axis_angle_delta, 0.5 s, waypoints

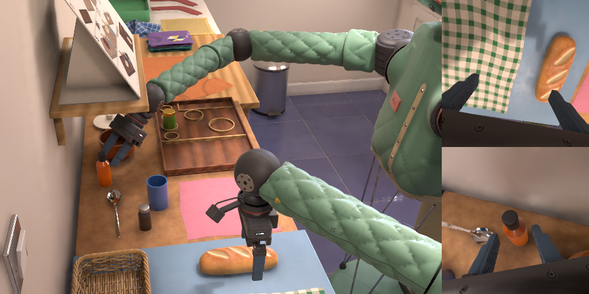R 988 -68 85, 60 39 -70, 55 -84 0, 52. L 668 429 162, 0 0 -100, 0 -100 0, 110. Base. Camera 850 1158 915, -13 -83 -55, -99 14 2

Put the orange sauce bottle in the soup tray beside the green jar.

right position: 2.3 1.6 -2.8; rotation: 0.07 -0.94 -0.34 0.2
left position: 0.0 0.0 -0.1
